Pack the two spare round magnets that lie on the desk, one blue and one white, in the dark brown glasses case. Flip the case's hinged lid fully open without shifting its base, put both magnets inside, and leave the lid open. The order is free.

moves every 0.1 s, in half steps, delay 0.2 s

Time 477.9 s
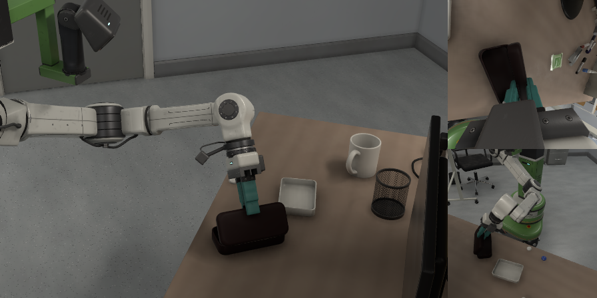C532 R520730553518583447527444422019e432704608

R506496482535500513500
R506498482535500513500
R506500482534500511500
R505502481534500511500e548450460
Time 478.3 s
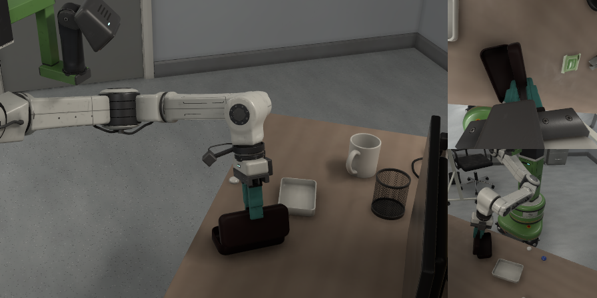C532 R521729549510595471531469410019e443692604

R504502482534500511500e544450458
R505502484530500509500
R505504486523500507500
R503502490518500504500
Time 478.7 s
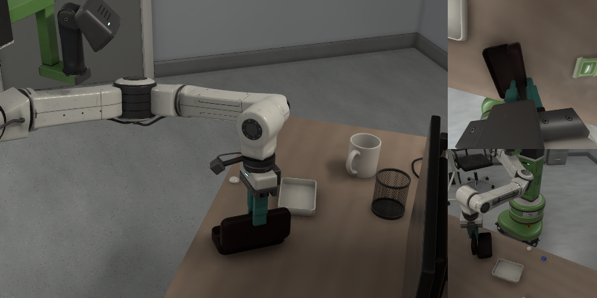C532 R522729546502600493532493406019e453681596

R502502493512500503500
hold
R502502499502500499500
hold
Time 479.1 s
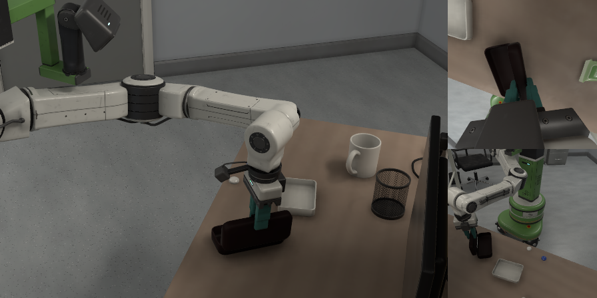C532 R523729544497600508532509406019e459677588

hold
R500500500500500497531
hold
hold
R500502500500500500500
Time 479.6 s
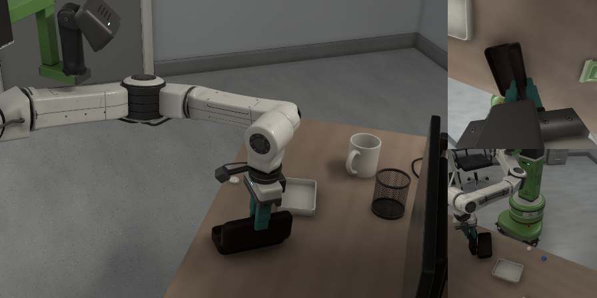C532 R523729544497600508532509406019e459676588

hold
hold
hold
hold
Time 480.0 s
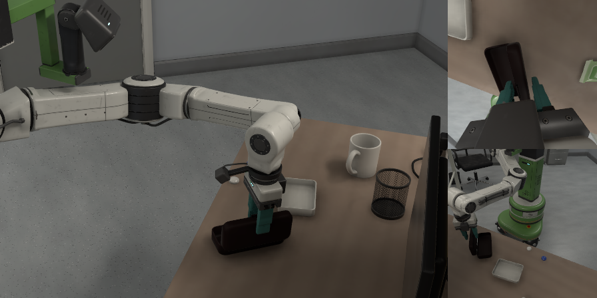C532 R523729544497600508532509406043e459677588

R500484500
R500460500e502492499
R501446517499504498500e498502504
R500450546499508498500e486500524
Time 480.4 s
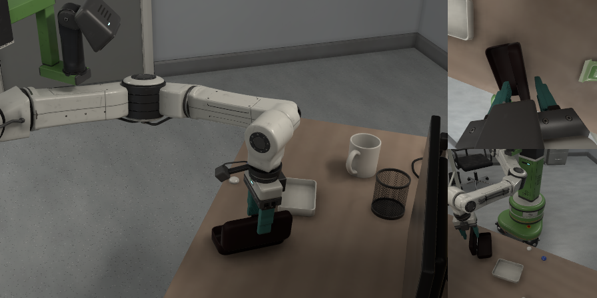C532 R523727544497600509532509406050e459676588

R501468576497512500500e474500541
R500492594496514498500
R500512604498516497500
R501516606498516497500e458502553
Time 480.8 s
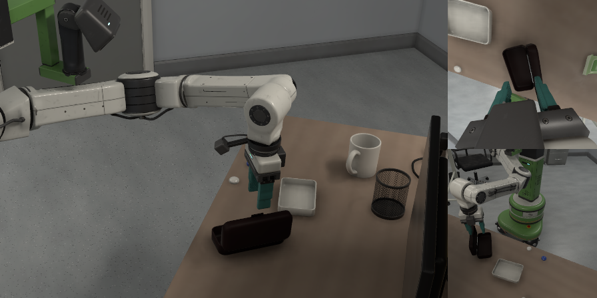C532 R523718555498600507526507404050e456676592

R501516606498516497500e461496548
R502516607498518497500e462498542
R502516607498518497500e469502535
R501516606498518497500e471502531
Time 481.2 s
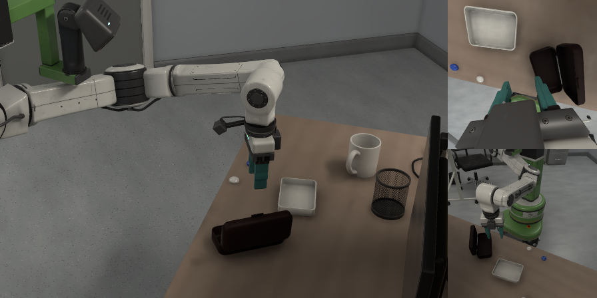C532 R524721575501600505516505401050e448677603

R501516606498518497500e473500527
R501514606498518497500
R501514606499518496500
R500516604499518496500
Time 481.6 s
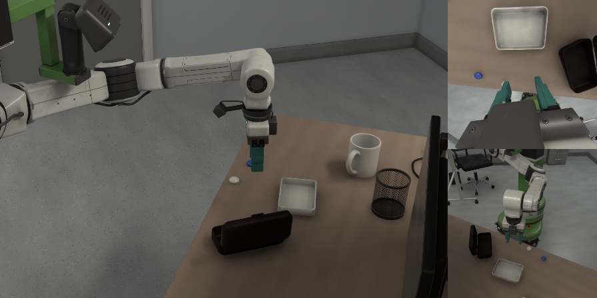C532 R524725598504600502502502400050e441677610

R502518603499516496500
R502522600499514496500
R502528587499514496500
R500536568500512497500
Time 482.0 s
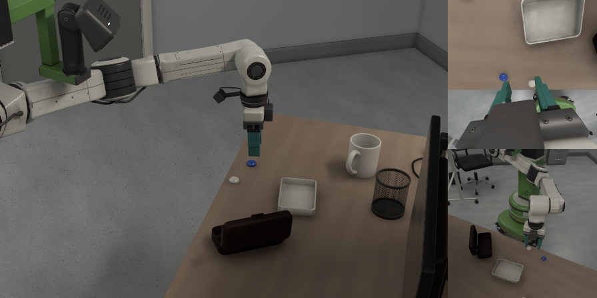C532 R524729621506600500490501401050e439677612

R502538544499508498500
R502536522
R501526504
R500512500
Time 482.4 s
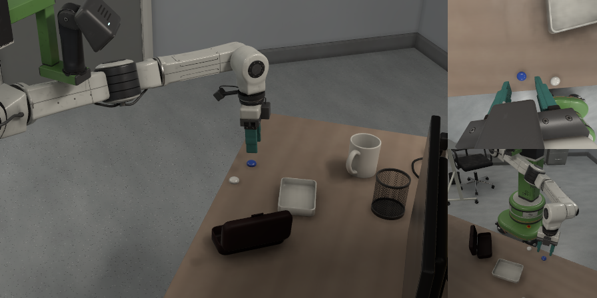C532 R525737636508600498481499402050e442677610

R500500500502500499500
hold
hold
hold
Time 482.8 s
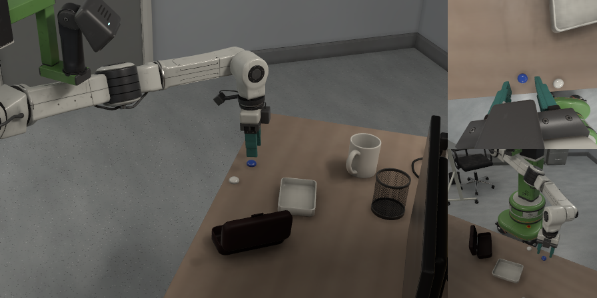C532 R525739636509600498481500402050e442679609

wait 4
R500514500
R498532501
R496542501
R496540501
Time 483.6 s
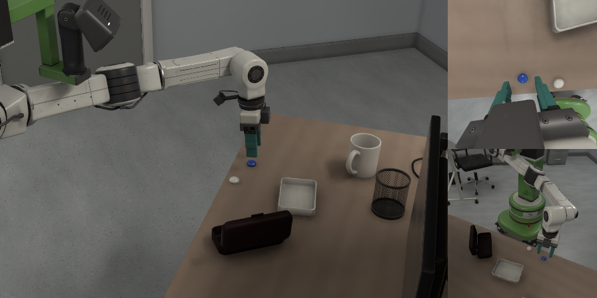C532 R525740637509600498481500402050e442679609

R498532501
R500522500
R500510500
hold
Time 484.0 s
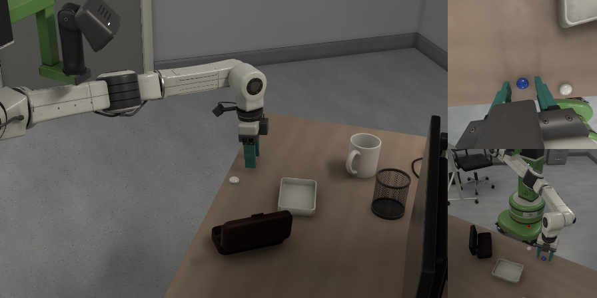C532 R524748637509600498481500402050e442683608

hold
R500498500500500500460
R500500500500500500460
R500500500500500500460
hold
R500498500500500500460
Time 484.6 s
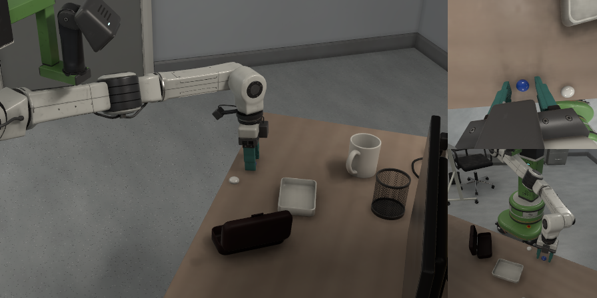C532 R524750637509600498481500402050e442684607

R500498500500500500466
hold
hold
R500496500
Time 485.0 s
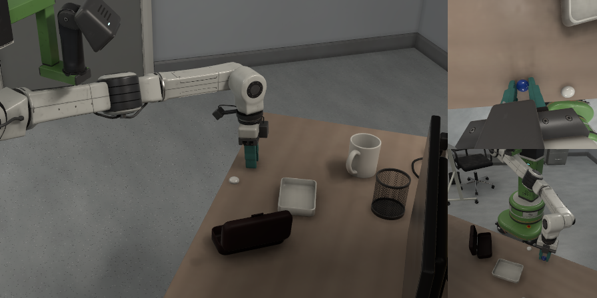C532 R524750637509600498481500402026e442684607

R500474500
R499450496500502500500
R496424482500512500500
R495414464501522502500
R490430435501532502500e473482527
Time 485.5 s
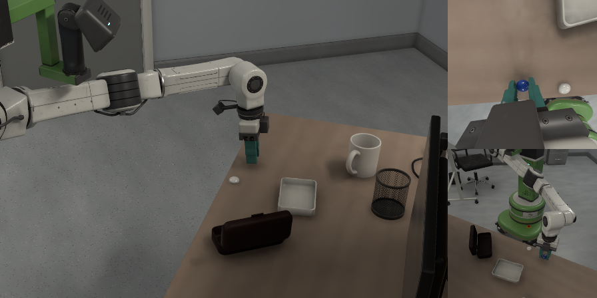C532 R524745636509600498480500402025e441682609

R484460408500536503500e472500522
R482484395498538501500e475514517
R482494392498538501500
R482500395498538501500
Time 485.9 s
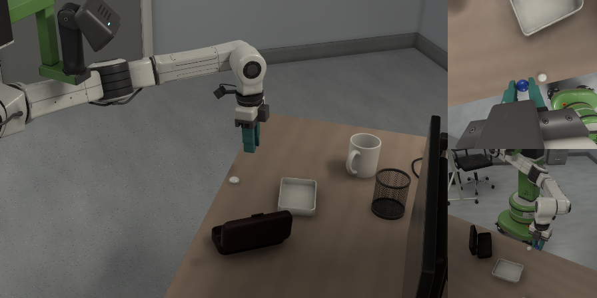C532 R522731624508600498460501408025e436679614

R483500397498540501500
R484500398498540501500
R484500398498540501500e508508491
R483498397498538501500
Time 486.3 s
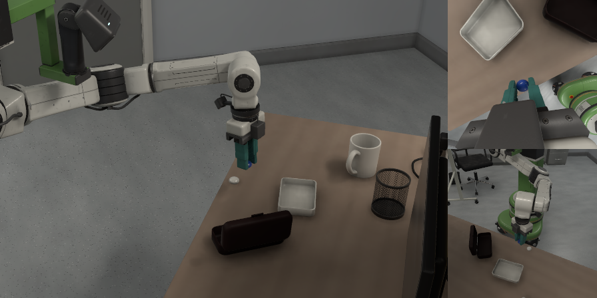C532 R518730601507600496436501423025e433683615

R483496397498538501500
R483500394498538501500
R484504395499536498500e521510478
R485510410499530498500e521508478
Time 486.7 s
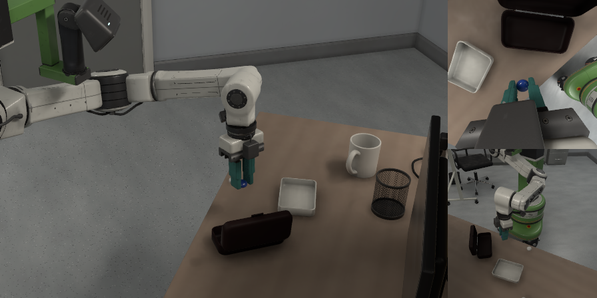C532 R515730579504600494417500445025e436685613

R488516426498522501500e520508480
R492524453498514501500e510516484
R496526478e501520492
R501516494e499508498
